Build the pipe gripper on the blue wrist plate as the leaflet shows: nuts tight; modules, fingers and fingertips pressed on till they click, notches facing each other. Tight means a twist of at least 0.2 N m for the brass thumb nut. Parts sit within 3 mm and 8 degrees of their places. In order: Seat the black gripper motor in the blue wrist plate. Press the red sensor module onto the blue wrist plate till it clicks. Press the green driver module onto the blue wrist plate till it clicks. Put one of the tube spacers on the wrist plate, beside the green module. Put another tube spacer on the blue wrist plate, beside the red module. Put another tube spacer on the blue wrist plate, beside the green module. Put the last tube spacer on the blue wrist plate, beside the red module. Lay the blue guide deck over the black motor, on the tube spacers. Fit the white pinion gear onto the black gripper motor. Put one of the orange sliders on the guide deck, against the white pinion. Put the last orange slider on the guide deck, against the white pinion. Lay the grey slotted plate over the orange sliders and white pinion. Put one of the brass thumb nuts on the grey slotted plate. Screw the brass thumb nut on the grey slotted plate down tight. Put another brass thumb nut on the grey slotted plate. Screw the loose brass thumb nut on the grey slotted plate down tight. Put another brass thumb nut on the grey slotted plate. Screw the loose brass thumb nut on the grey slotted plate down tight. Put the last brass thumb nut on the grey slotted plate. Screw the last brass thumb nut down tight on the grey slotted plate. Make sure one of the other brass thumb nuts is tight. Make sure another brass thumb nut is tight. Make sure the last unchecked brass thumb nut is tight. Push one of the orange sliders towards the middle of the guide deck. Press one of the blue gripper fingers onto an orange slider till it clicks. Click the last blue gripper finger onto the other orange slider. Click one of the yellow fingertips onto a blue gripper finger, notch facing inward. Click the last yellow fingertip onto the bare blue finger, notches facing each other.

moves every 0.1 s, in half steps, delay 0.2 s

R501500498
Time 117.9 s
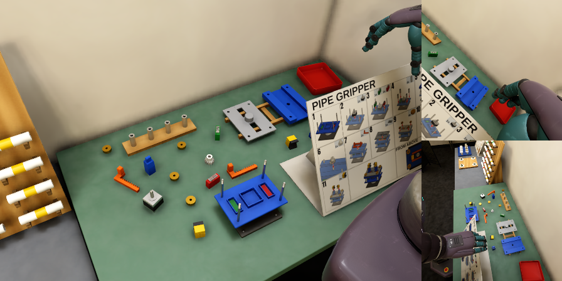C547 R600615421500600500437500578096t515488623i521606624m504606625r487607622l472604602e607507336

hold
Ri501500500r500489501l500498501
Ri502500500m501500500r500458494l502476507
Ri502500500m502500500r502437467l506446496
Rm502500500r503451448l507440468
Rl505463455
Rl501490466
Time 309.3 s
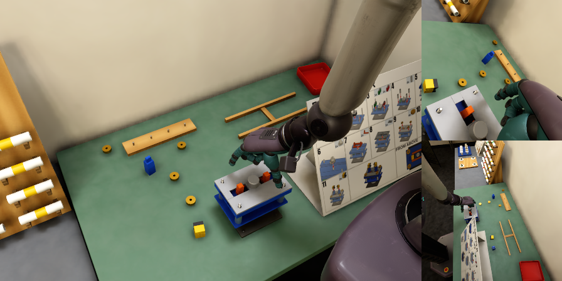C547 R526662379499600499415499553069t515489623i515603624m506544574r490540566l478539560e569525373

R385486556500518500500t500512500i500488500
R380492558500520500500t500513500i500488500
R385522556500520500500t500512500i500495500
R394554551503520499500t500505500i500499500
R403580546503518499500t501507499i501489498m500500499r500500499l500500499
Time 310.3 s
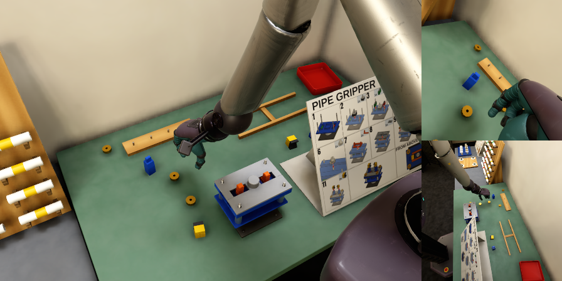C547 R487675398500600499429500571023t515519624i516572625m507543574r490541566l479539559e535540367

R474548515m500500501r500500501l500500501
hold
hold
R500502500
hold
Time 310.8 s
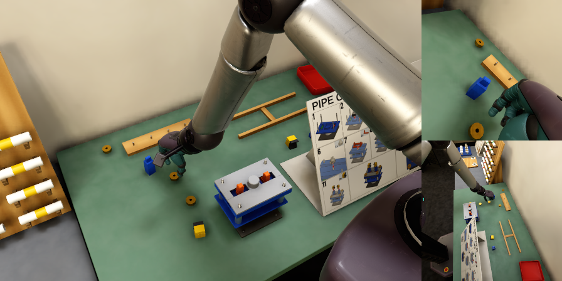C547 R477688403500600500435500576023t514520625i515573625m506543574r490540566l479539560e523554366

hold
R504512500500498500500
R504526500500494500500t501504500i500499500
R504538500t501502500
R502542501500494500500
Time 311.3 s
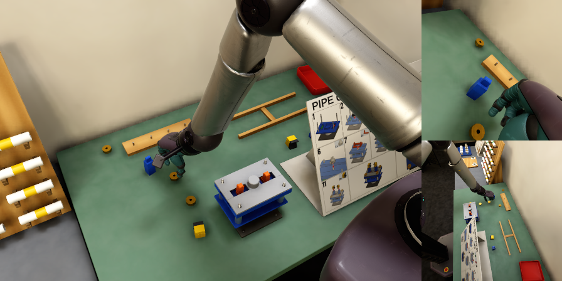C547 R477689403500600500435500576023t514520625i515573625m506543574r490540566l478539560e523555366

R502536501i500499500
R502528501
hold
hold
hold
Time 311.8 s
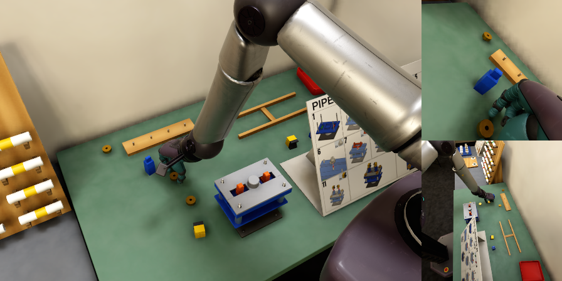C547 R477696403500600500432500574020t515522625i515572625m506543574r490540566l478539560e522561370

R503500499t500506500i500495500
hold
Rt500506500i500495500
Rt500506500i500495500
Rt500506500i500495500
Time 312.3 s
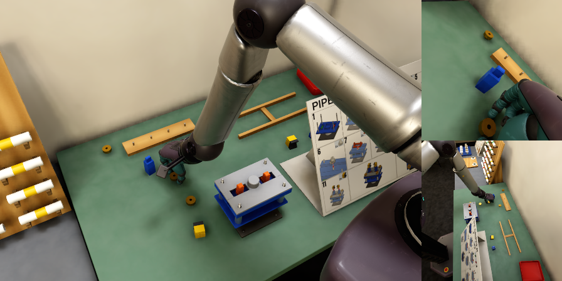C547 R477697403500600500432500574015t515526625i515568626m506543574r490540566l478539560e522562370

Rt500504500i500494500
Rt500505498i500495498l500500499
Rt500510497i501491497m500500498r500500498l501500497
Rt501512496i502490497m500500497r500500497
Rm500500497r500500497l501501497
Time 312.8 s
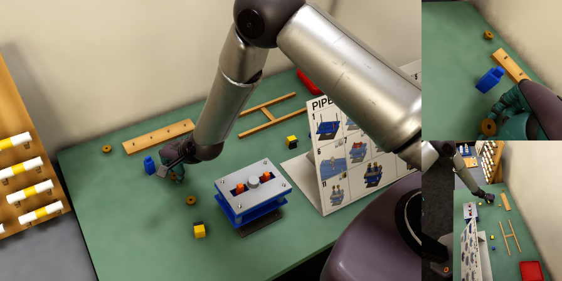C547 R477697403500600500432500574011t515528625i515564626m506543574r490540566l478539560e522562370

Rm500500497r500500497l501500497
Ri501490497m500500497r500500497l500500498
Rm500500497r500500497l500500498
hold
Rm500500497r500501497l500501498
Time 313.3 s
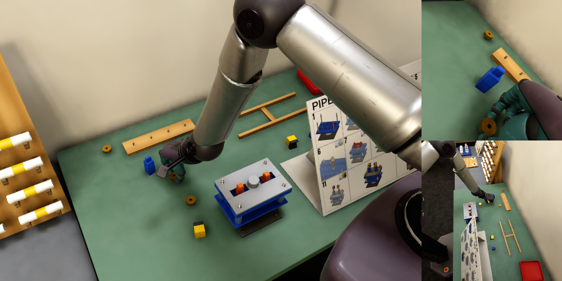C547 R477697403500600500432500574009t515529624i516564625m506544569r490540561l479539555e522562370

R504496500
R505482498500498500500m500500497l500501498
R510462493500496500500m500500497r499501498
R525438478500488500500
R541418462500480500500e557418510
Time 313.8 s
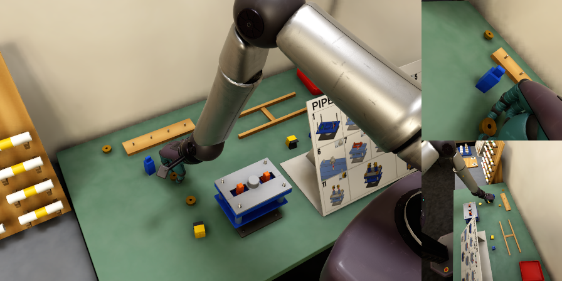C547 R477697403500600500432500574009t515529624i515564625m506544565r490541558l479541552e523562370

R557406447500474500500m500501499r500502499l500501499e576406512
R565400439500472500500e586400508
R569400434500470500500e590402501
R570404431500470500500
R575412426498468499500
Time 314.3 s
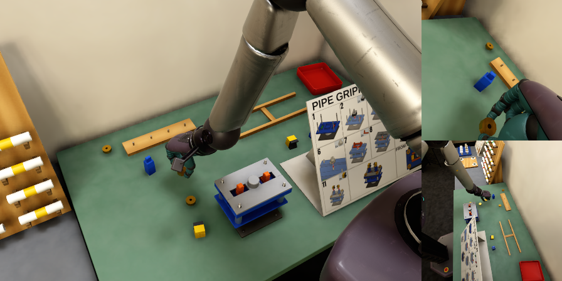C547 R485682396500600500424500565010t515530624i515564625m507545563r490543556l478542551e533546371

R582422420498468499500
R589436415498468499500
R593452410498470499500
R594468406497470501500
R594484408497470501500
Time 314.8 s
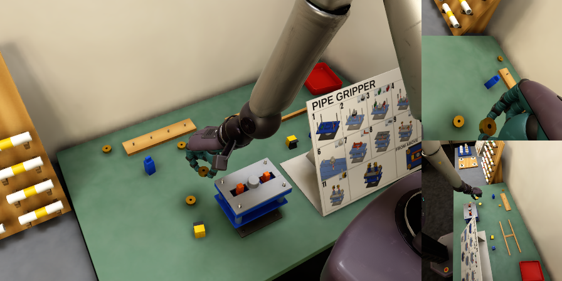C547 R499665381500600501412500547010t516530624i515564625m507545562r490543556l478542551e551529369

R578498423499474502500
R558508443500482500500
R535510465500488500500
hold
R508504493498498499500
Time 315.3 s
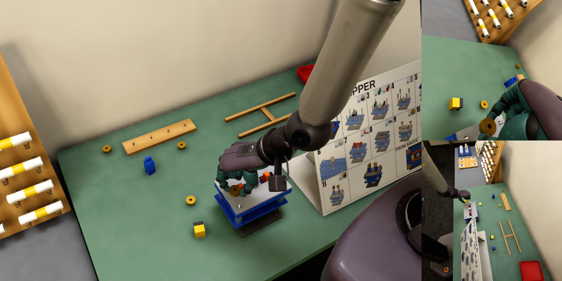C547 R516662365500600500405500530010t516530624i515564625m507545562r490543556l478542551e561525370

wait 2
Rt500511497
hold
R503502499501500503500
R503506497502500505500
R505510498
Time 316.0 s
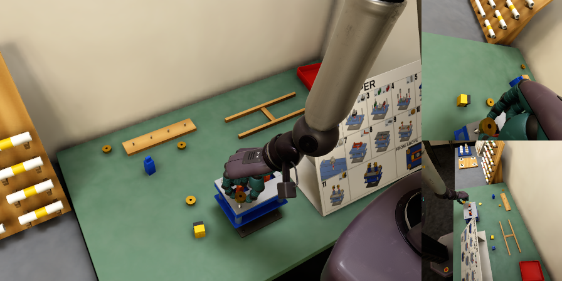C547 R518663363500600500404500528010t515530624i515564625m507545562r490543556l478542551e561526371

R503512499
R503514499
R503516499
R503516499
R503514499
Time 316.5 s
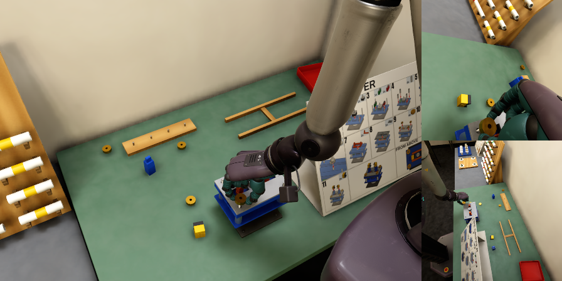C547 R518665363498600500404498528010t515530624i515564625m507545562r490543556l478542551e560529374

R503512499
R503508499
R501506498
R501504498
Rt499510498i502489497
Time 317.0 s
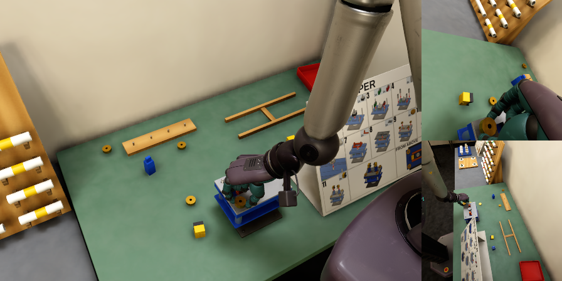C547 R518668363498600501404498528010t515530624i515564625m507545562r490543556l478542551e558532376

R503500499
R503500499
hold
hold
R500500500498526499500
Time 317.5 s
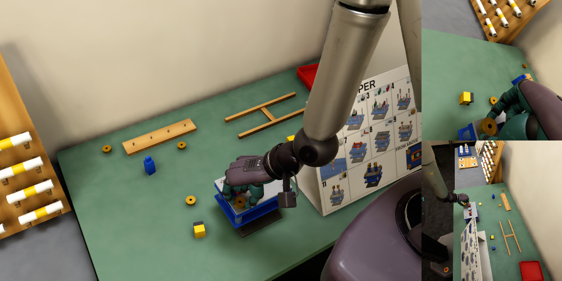C547 R518669363498600501404498528009t514530624i515564625m507545562r490543556l478542551e557532376

R500498500499556497500
R500498500497590497500
R500498500499610497500t502510497i501490497e408500432
R502500501501622498500t503510498
R504500502503628499500i501492498e409502413
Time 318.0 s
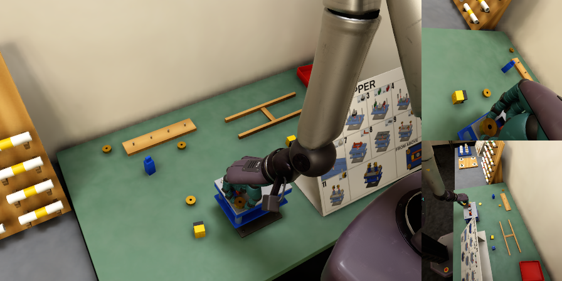C547 R518669363499600499417500556010t513529625i516564625m507545562r490543556l478542551e551532372

R504498500503632499500t503512497i501491498
R503498499501634498500t503513497
R503498497501638498500t503512497i501492498e460512467
R503500497500642500500t502510497i501494498
R502500496498646499500t502509498i501496499m500500501
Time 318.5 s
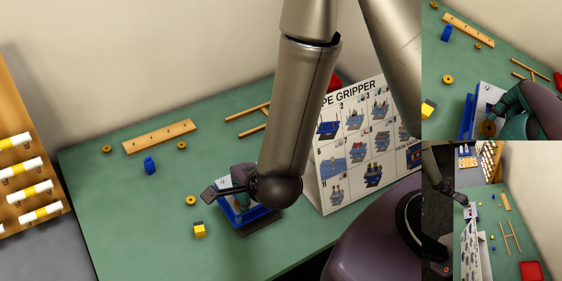C547 R518669364499600500489500599011t514528625i515562625m507545562r490543556l478542551e535532358

R502500496498650499500t502508498m500500502r500499501l501499501
R502500496498652499500t503512497i501494498r500499502
R502500496498652499500t504513497i501492498r500500501
R501500498498650499500t504513497i501491497m500500499r500501499l500501500
R501498498498650499500t503516496i501487496
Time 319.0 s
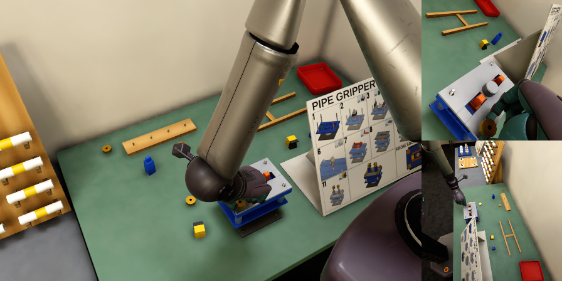C547 R518669363499600501577500564010t514529624i516563625m507545564r490542557l479541552e532537360

R500500500497646501500t502510498i501491498
R500500500497630501500t500502500i501498500m500500501r500499501l500499500e558536585
R502498501497596501500t499498500i500502500e564538583
R502498501497534501500t499496500i500503500
R502500501498472499500t500496500i500504500
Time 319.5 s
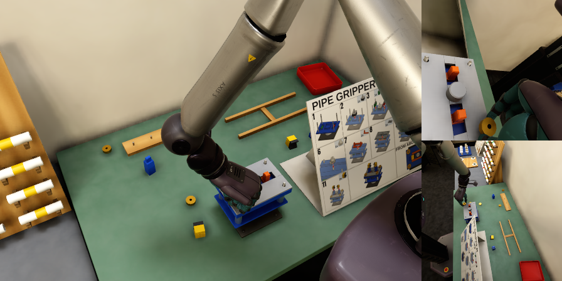C547 R518669363500600501596500473011t515528625i516564626m507544563r490542557l478541551e537544373

R501500498500416500500
R501500498500380500500m500499504r500500502l500500502
R503498499502360501500m500500506l501499503
R502496501502354501500m500500506r500499506l501498504
R502496501502350501500m500500506r500500504l501499505
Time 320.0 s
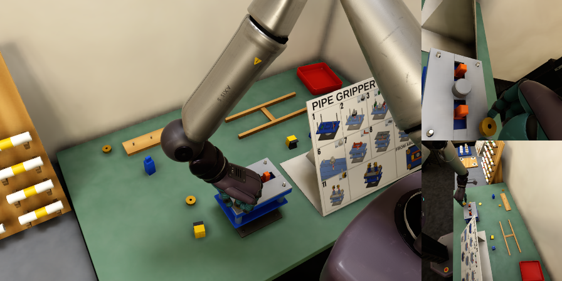C547 R518669363500600500600500505017t514524625i516569626m507544566r490542558l478541553e539546376

R500498500502350501500i499500500m500500502r500500503
R501498498500350500500m499500502r500500502l500500503
R501498498500350500500m499500502
R503498499500350500500m500500502r500500502
R503498497502352501500r500499501e526474496
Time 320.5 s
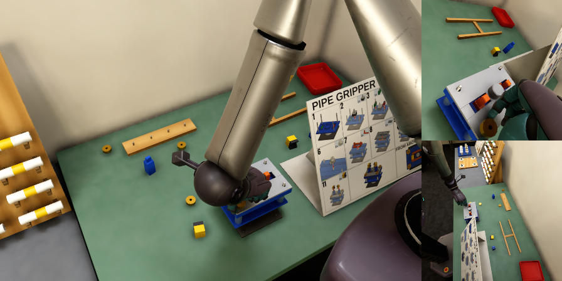C547 R518669363500600500549500587017t514524625i515569626m506544573r490541564l479539559e535539366

R504498495502356501500r500499501
R505498494500362500500t500507500i500494500r500499501e560490547
R505498494500376500500t501512497i501489497m500500499r499500500e571494558
R507498494500400500500t503525492i504477492m500500497r500500497l501501498
R507498499499456502500t504535485i506470486
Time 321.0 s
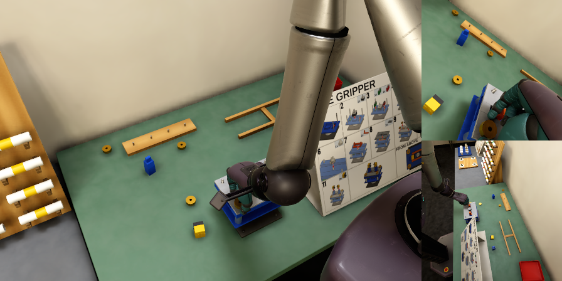C547 R517669363500600500455500589014t515526625i515566626m507544574r490540566l478539559e540534366

R504498500499516502500t501527489i504477490m500500497r500500497l501500497
R504498502499572502500t501528489i505474489m500500497r500500497l500500498
R504498502500608500500t501526490i505476490m500500497l500500498e442510459
R504498502502630501500t501525490i504478491m500500497r500500497l500500498
R503498499500640500500t501523491i500481492m500500497l500501498
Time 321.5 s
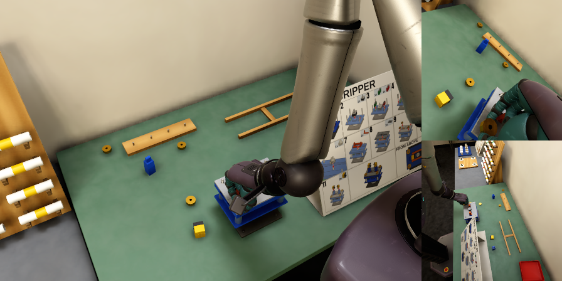C547 R517669363500600499447500585008t516530624i515562624m507544569r490540561l479540556e545534370

R501498498500646500500t508527489i495480490m500500497r500501497l500501498e463526490
R505498498499650497500t509527490i501481491m500500497l500501498
R505498498498650499500t508525491i500482492m500500497r500501498l500501498
R503498497498652499500t509527490i499480491m500501498l500501498
R503498497498652499500t508526490r499501499
